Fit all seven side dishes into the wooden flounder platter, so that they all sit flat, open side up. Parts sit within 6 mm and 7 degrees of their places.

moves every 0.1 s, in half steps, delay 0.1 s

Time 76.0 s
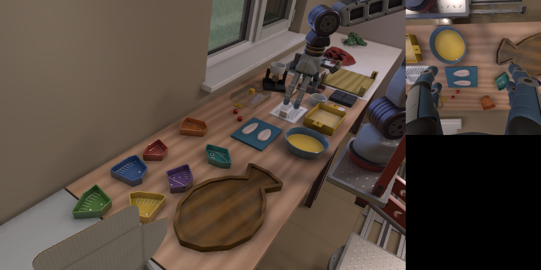C535 R594618484500600500440500420126t518426647i518574647m482574647r482426647e685530489

hold
B500503500
B500511500
B500523500
B500535500
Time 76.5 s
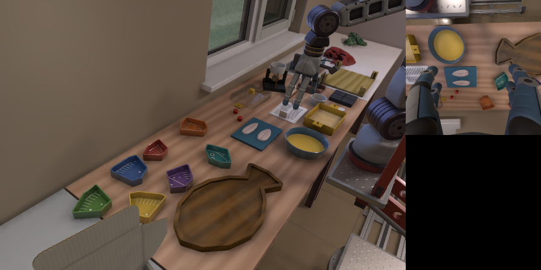C535 R591618481500600499439500420126t518426647i518574647m482574647r482426647e682530486

B500545500
B500553500
B500559500
B500564500
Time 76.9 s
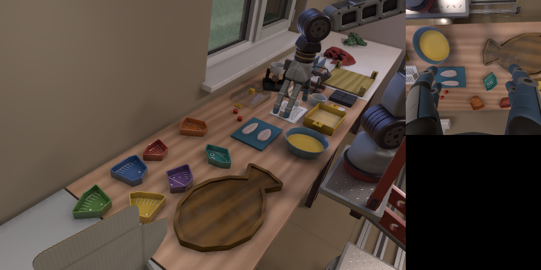C535 R578618463500600499439500420126t518426647i518574647m482574647r482426647e669530468

B500566500
B500567500
B500565500
B500561500
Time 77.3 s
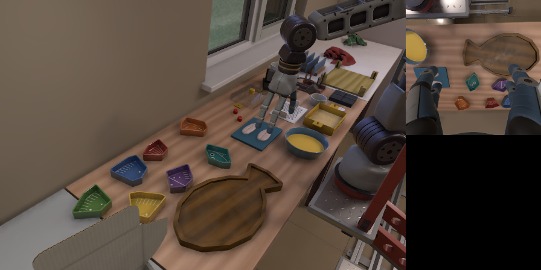C535 R561618440500600500439500420126t518426647i518574647m482574647r482426647e652530446

B500555500
B500547500
B500538500
B500528500
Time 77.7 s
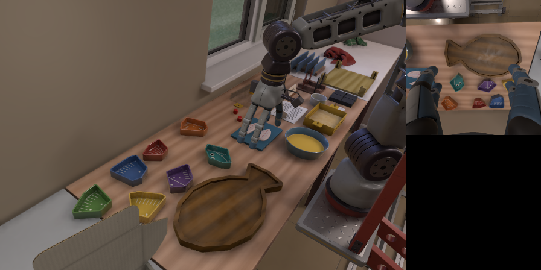C535 R548618424500600500439500420126t518426647i518574647m482574647r482426647e639530429

B500516500
hold
hold
hold
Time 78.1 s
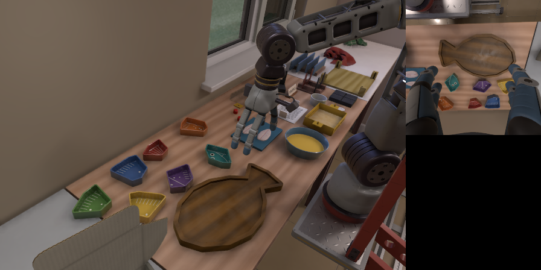C535 R546618421500600500439500420126t518426647i518574647m482574647r482426647e636530426

hold
hold
R498502506t500502500i500498500m500498500r500502500
R494506513500498500500t500506500i500494500m500494500r500506500
R491512522500494500500t500509500i500491500m500491500r500509500
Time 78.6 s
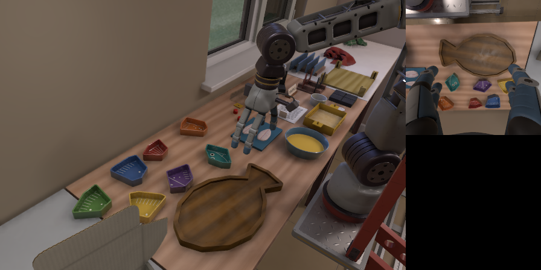C535 R545619422500600500440500420126t518429647i518571647m482571647r482429647e636530426

R485516533500492500500t500510500i500490500m500490500r500510500
R479522546500492500500t500509500i500490500m500490500r500510500
R476528557500490500500t500507500i500490500m500490500r500510500
R474530563502488501500t500506500i500489500m500489500r500511500
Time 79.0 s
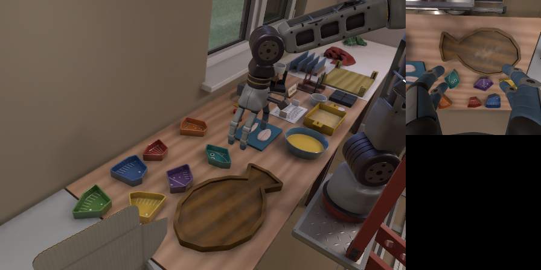C535 R541623431500600499445499416101t518441647i518558647m482558647r482442647e630530426

R471534566502488501500t500505500i500489500m500489500r500511500
R471536566502486501500t500506500i500489500m500489500r500511500
R471536566500486500500t500507500i500489500m500489500r500511500
R471534566500488500500t500508500i500489500m500489500r500511500
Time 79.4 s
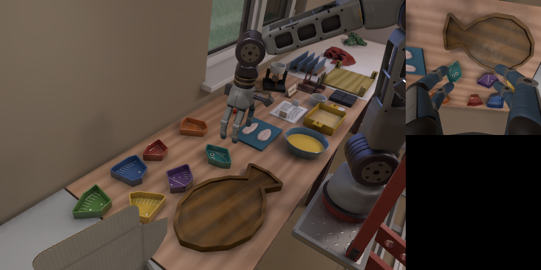C535 R535631445500600499454500411080t518449647i518545647m482545647r482455647e620531429

R471536566502488501500t500508500i500489500m500489500r500511500
R473536567502486501500t500509500i500489500m500489500r500511500
R473536567502486501500t500509500i500488500m500488500r500512500
R471536566502488501500t500509500i500488500m500488500r500512500
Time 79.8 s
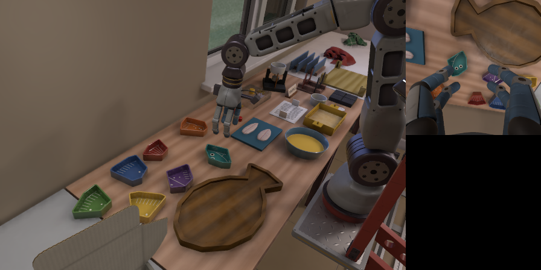C535 R528639460500600500463500407056t518459647i518532647m482532647r482468647e609534435

R471534566502488501500t500509500i500494500m500494500r500506500
R473536567500486500500t500510500i500494500m500494500r500506500
R473534567500486500500t500511500
R470536568502488501500t500505499i500498499m500498499r500502499
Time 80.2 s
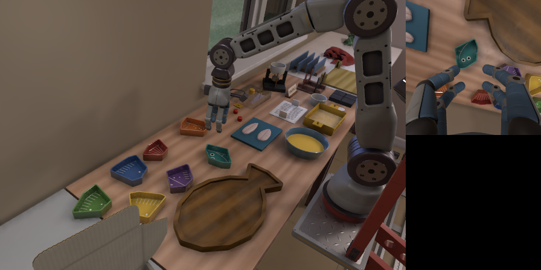C535 R522646474501600499472500404036t518472647i518523647m482523647r482477647e598538442

R471536566502488501500t500509497i500485495m500485495r500515495
R471536566500488500500t500502500i500499500m500499500r500501500
R471534566499486502500t500502500i500498500m500498500r500503500
R471536566501486503500t500511497i500487495m500487495r500513495
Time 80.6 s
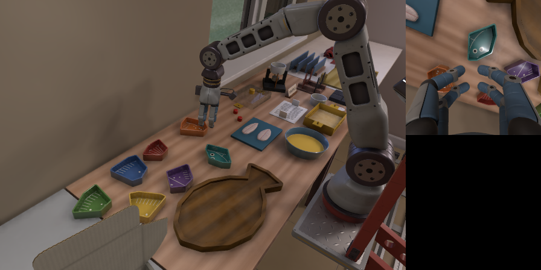C535 R515654489500600499481499402025t518477646i518518646m482518646r482482646e588545451

R473536567502488501500t500502501i500504501m500504501r500496501
R473536567500488500500t500499501
R474534563500488500500
R477532554502490501500
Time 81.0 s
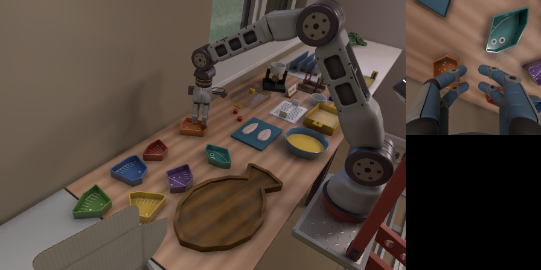C535 R509662503500600499491499400025t518479646i518520646m482520646r482480646e580553460

R480530544502492501500
R485524533502494501500
R491520522500496500500
R496512511
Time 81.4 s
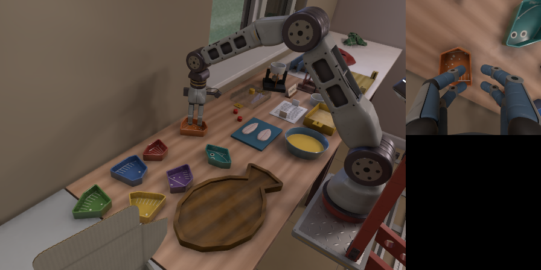C535 R506667510500600500495500400027t518479646i518522647m482522647r482479647e576558465

R497508503
hold
hold
hold
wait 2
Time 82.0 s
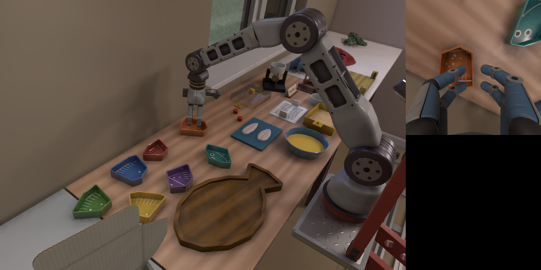C535 R506668511500600500496500400027t518479646i518522647m482522647r482479647e575559466

R497512503500498500500t500503500i500496500m500496500r500504500
R494526505t500505500i500495500m500495500r500505500
R495540503i500495500m500495500r500505500
R497546501t500504500i500495500m500495500r500505500
R500546500t500504500i500495500m500495500r500505500
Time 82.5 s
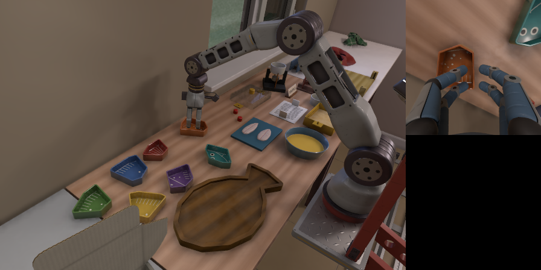C535 R505673511500600500496500400019t518483646i518518647m482518647r482483647e573561467

R500540500t500504500i500495500m500495500r500505500
R500528500t500504500i500495500m500495500r500506500
R500518500t500504500i500495500m500495500r500506500
R500508500t500504500i500494500m500494500r500506500
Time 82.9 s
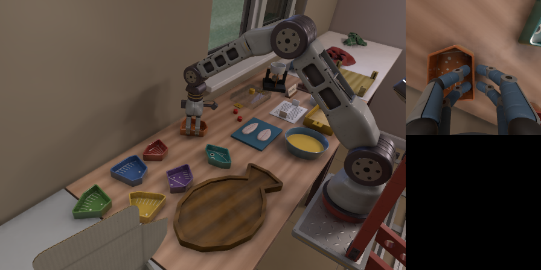C535 R505682511500600500496500400007t518488646i518511647m482511647r482489647e570565469

Rt500504501i500494500m500494500r500506500
Rt500504500i500499499m500499499r500501499
R500502500t500506497i500490495m500490495r500511495
Rt500518489i500472483m500472483r500529482
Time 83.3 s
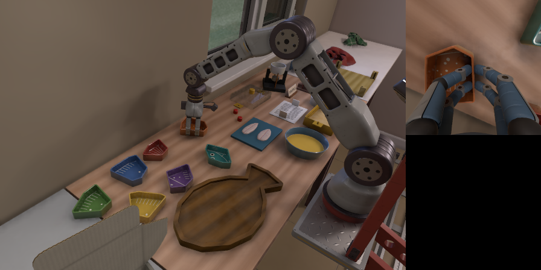C535 R505682511500600500496500400001t518492647i518509647m482509647r482491647e570565469

Rt500528481i500459469m500459469r500541469
Rt500530479i500456465m500456465r500544465
Ri500457466
Rm500457466
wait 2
R501498503
hold
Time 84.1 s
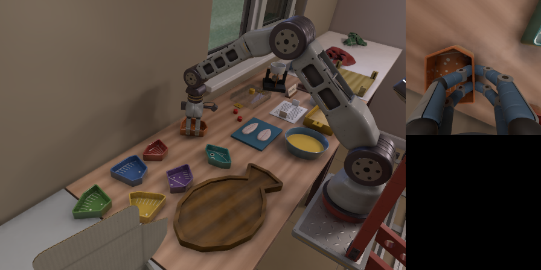C535 R505683511500600500496500400000t518494645i518507646m482507646r482494646e570565469

R500498500
hold
hold
R500482500502500501500
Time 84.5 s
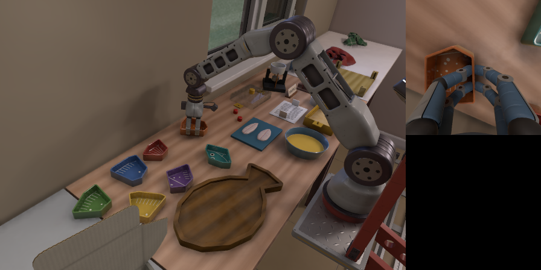C535 R505682511500600500496500400000t518494645i518507646m482507646r482494646e570565469

R500462500
R501440498502500501500
R502430492503502499500
R505444472503508499500
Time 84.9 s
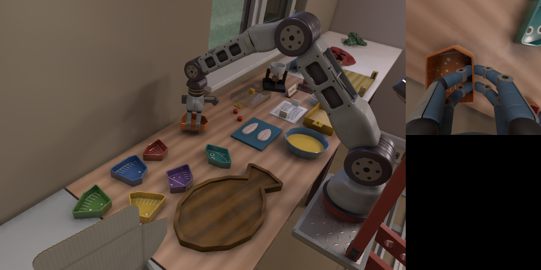C535 R505671511500600501496501400000t518494645i518507646m482507646r482494646e574560466

R508470448503514499500
R513490420503520499500
R516496402502526501500
R517500392502530501500
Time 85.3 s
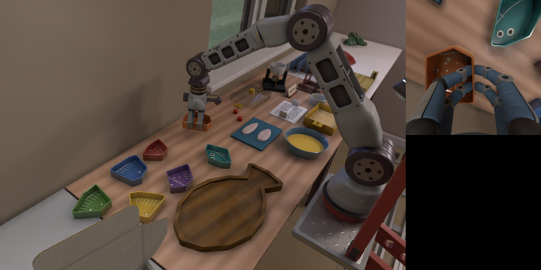C535 R508668495501600503481503402000t518494645i518507646m482507646r482494646e578553457

R520498389503530499500
R518498388503530499500
R518498388500530500500
R518500390500530500500
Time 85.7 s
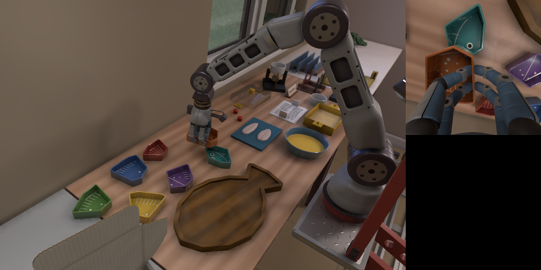C535 R512667471501600504460504409000t518494645i518507646m482507646r482494646e582547445

R520500391500530500500
R518500388500530500500
R520500389498530499500
R520502391498530499500
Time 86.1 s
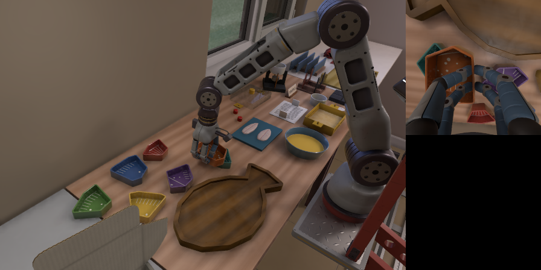C535 R516668448502600504441505420000t518494645i518507646m482507646r482494646e586543434

R517504392498530499500
R516506396500528500500
R516508409500526500500
R512504435498520499500
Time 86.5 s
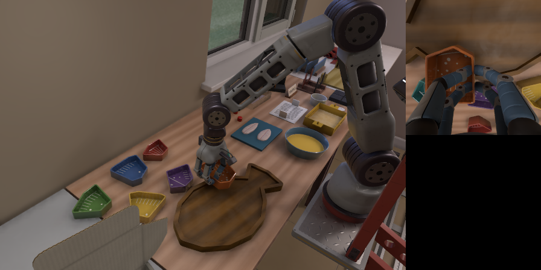C535 R520669426503600504425505434000t518494645i518507646m482507646r482494646e588542425

R506502460498512499500
R502500482
R502500494
hold
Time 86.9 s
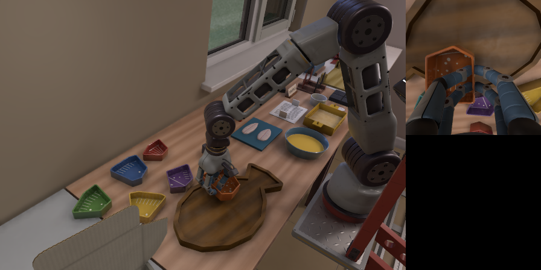C535 R521670420503600503422504438000t518494645i518507646m482507646r482494646e588542423

R500498500
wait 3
R500506500500502500500
R498512499500504500500
R498520499
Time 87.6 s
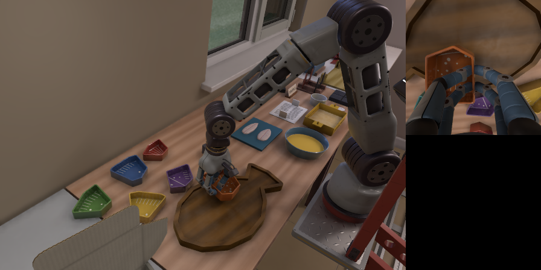C535 R521670420503600502421504439000t518494645i518507646m482507646r482494646e587542423

R500522500
R502524501500500500500
R500522500
R499518502
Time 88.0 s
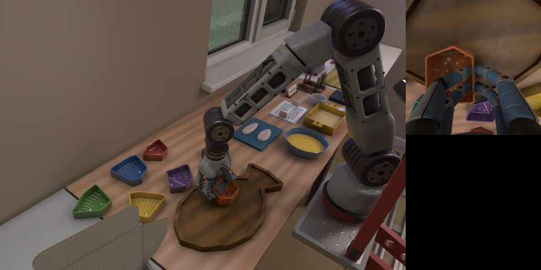C535 R521675420503600502421504439000t518494645i518507646m482507646r482494646e584544423

R499512504
R501508504
R501506503
hold
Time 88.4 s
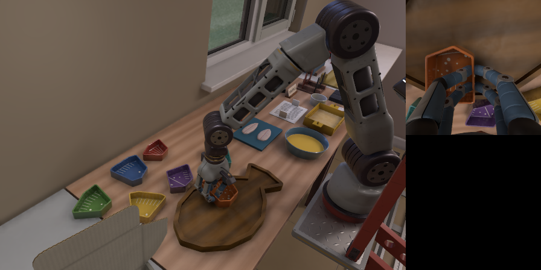C535 R521678421503600502421504439000t518494645i518507646m482507646r482494646e582545423

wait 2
R500500500t500516491i500475486m500475486r500525486
R500502500t500499500i500499500m500499500r500501500
R500500500i500501500m500501500r500499500
hold
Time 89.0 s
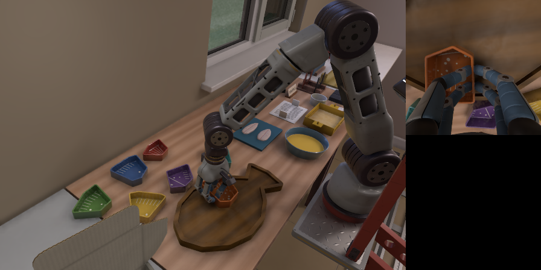C535 R521678421503600502421504439002t518491646i518509646m482509647r482491647e582545423

R500498500t500501499m500500499
R500494500t500500499i500500499m500500499r500500499
R500480500497500501500t500496499i500504499m500504499r500496499
R498466499497500503500t500490500i500510500m500509500r500490499
R496454501496500505500t500487501i500513501m500512501r500487500
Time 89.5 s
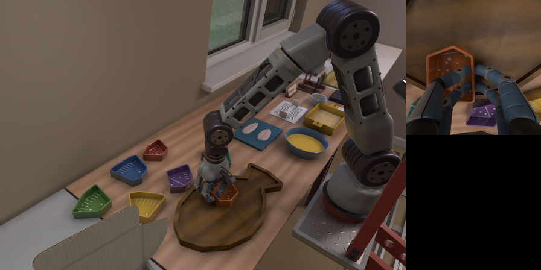C535 R521675421502600501421503439006t518489645i518511646m482511646r482489646e585543423

R485452500496500505500t500492501i500509501m500509501r500491501
R465466499497498503500
R437488499497496503500
R415500498497496503500
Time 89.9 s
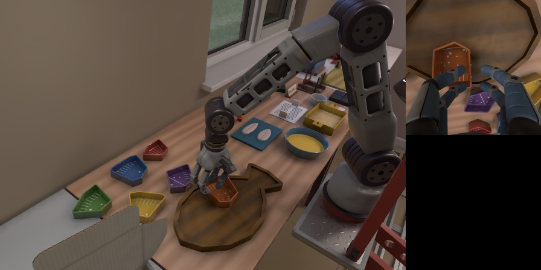C535 R517667421499600499421499439027t518479646i518521647m482521647r482479647e588541424

R398500497496496505500
R390502497496494505500
R390504497498494506500
R390506497498494506500
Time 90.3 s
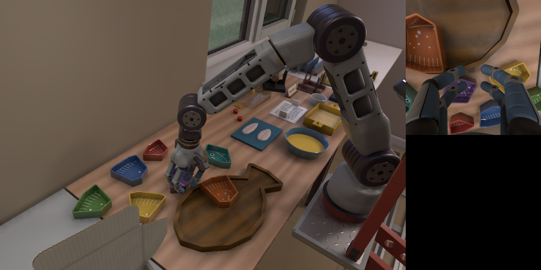C535 R494667420496600496424495436027t518479646i518522647m482522647r482479647e572552424

R390506497496494505500
R389510499497496503500
R390512497499496502500
R390514497499494502500
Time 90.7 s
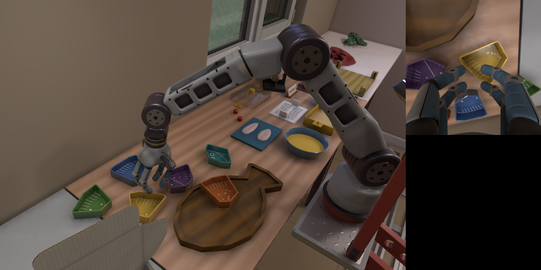C535 R473669419494600494426492433027t518479646i518522647m482522647r482479647e560562424

R390514497499494502500
R396512497499496502500
R407508496501496503500
R434504498
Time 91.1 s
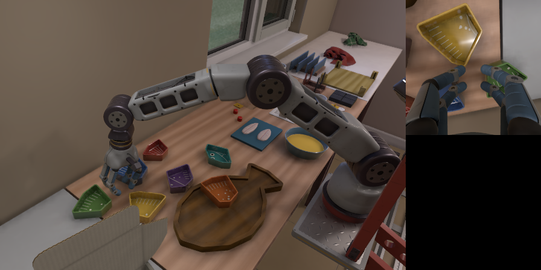C535 R447672418495600494429492430027t518479646i518522647m482522647r482479647e541589424

R458504499499498502500
R479498500
hold
hold
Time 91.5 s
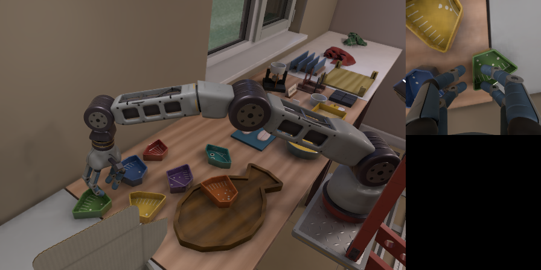C535 R440673418494600494430492429027t518479646i518522647m482522647r482479647e537598424

hold
hold
R498508499t500501500i500498500m500498500r500502500
R496516499t500504500i500495500m500495500r500505500
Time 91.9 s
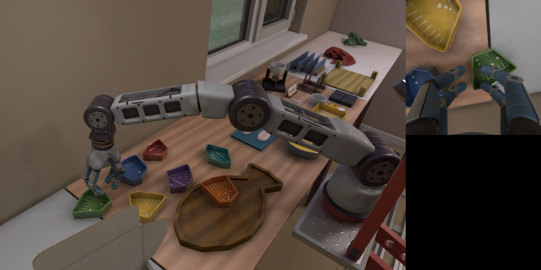C535 R439673418494600494430491429027t518479646i518521647m482522647r482479647e537598424

R496526499i500495500m500495500r500505500
R498532499t500504500i500495500m500495500r500505500
R500534500t500504500i500495500m500495500r500505500
R500526500t500504500i500495500m500495500r500505500
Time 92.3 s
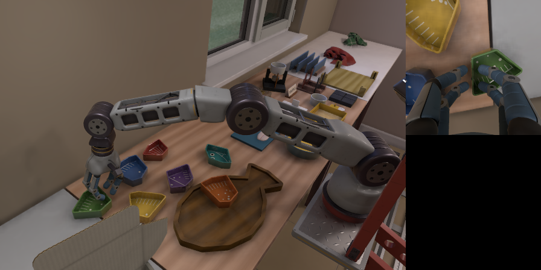C535 R439679417494600494430492429016t518484646i518515647m482516647r482485647e536601424

R500518500t500504500i500495500m500495500r500505500
R500512500t500504501i500495500m500495500r500505500
R500506500t500504501i500495500m500495500r500505500
Rt500505500i500495500m500495500r500506500
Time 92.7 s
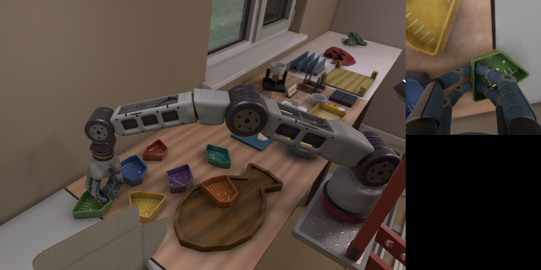C535 R439682417494600494430491429005t518489647i518510647m482510647r482490647e536602424

Rt500506500i500494500m500494500r500501500
Rt500502499i500497499m500497499r500503499
Rt500513493i500480489m500480489r500520489
Rt500525484i500465475m500465475r500537475
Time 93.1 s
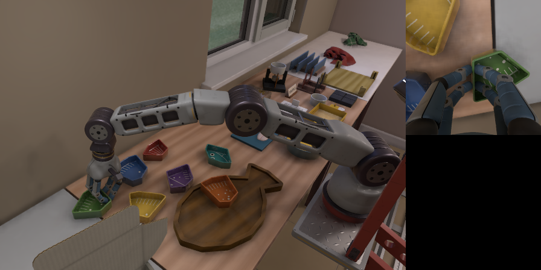C535 R439682417494600494430491429000t518492647i518507647m482508647r482492647e536602424

Rt500532477i500457464m500457464r500545463
Rt500531479i500458466m500458466r500544465
R500496500r500543466
R500482500
R500464500
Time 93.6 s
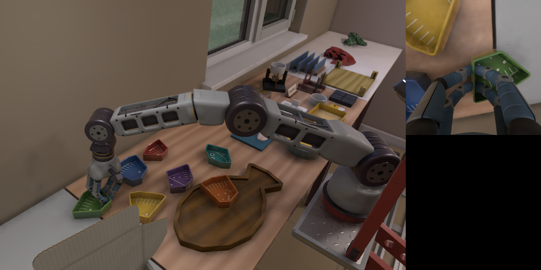C535 R439682417494600494430492429000t518493646i518507646m482507646r482493646e536601424

R503438499499502502500
R506422500499506502500
R522426496499520502500
R537448495500534500500
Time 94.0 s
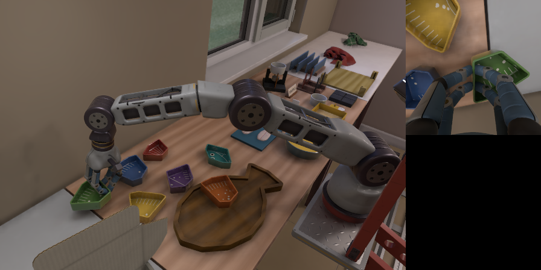C535 R440669417493600494427491432000t518493646i518507646m482507646r482493646e539592424

R557470491500552500500
R573492489499566502500
R582496486499572502500
R583498489499574502500
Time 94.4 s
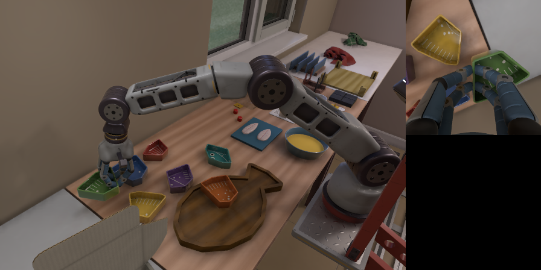C535 R453664415490600497406490467000t518493646i518507646m482507646r482493646e552572421

R583500489500576500500
R583498489498576499500
R581500488500576500500
R583498489500576500500
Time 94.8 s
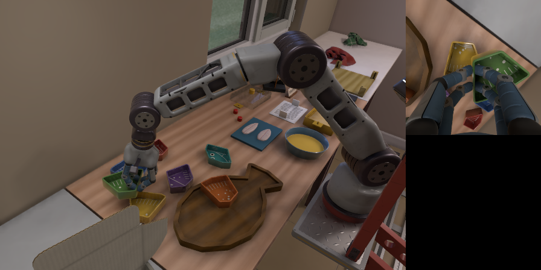C535 R471664413490599503403490522000t518493646i518507646m482507646r482493646e564559419

R582498486500576500500
R581498488500576500500
R581500488500576500500
R581500488500574500500
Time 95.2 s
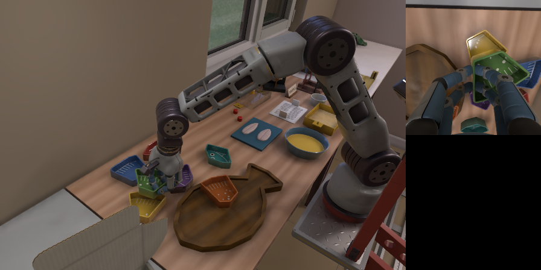C535 R489664411493599508429490570000t518493645i518507646m482507646r482493646e574550417

R581500488498576499500t500529480i500457465
R581498490498576499500
R581498488500576500500
R581500488501576498500
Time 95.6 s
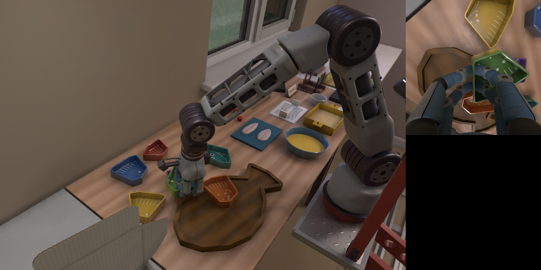C535 R507664409498600510477490597000t518493645i518507646m482507646r482493646e584544416

R581500490501576498500
R581502490500576500500
R581504488500576500500
R581508490500574500500
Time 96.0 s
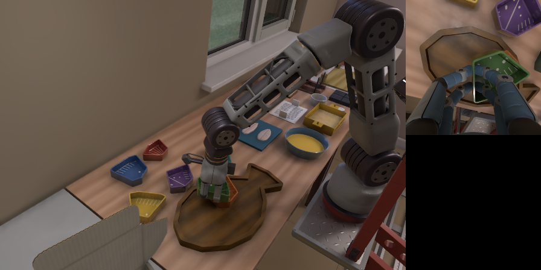C535 R524664406503600509533490594000t518493645i518507646m482507646r482493646e594539416

R574508490501570498500
R566506491501562498500
R548504494500546500500
R530502497500528500500
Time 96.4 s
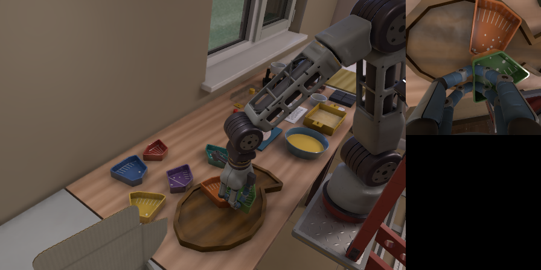C535 R540666405508599507573490568000t518493645i518507646m482507646r482493646e601536417

R513502498
R504500499499504497500
hold
hold
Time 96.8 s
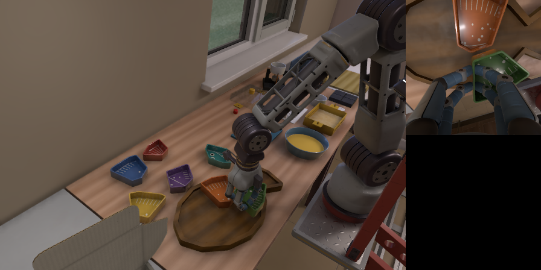C535 R543666404509599505579490561000t518493645i518507646m482507646r482493646e602536417

hold
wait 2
R501506498503500499500
R503514497
R503522497
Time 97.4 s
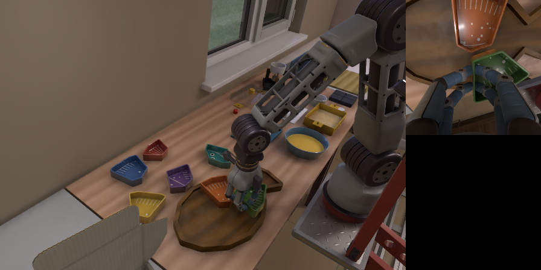C535 R543668404509599506578489561000t518493645i518507646m482507646r482493646e600537417

R501526498501500498500
R497528503
R496528507
R498526506
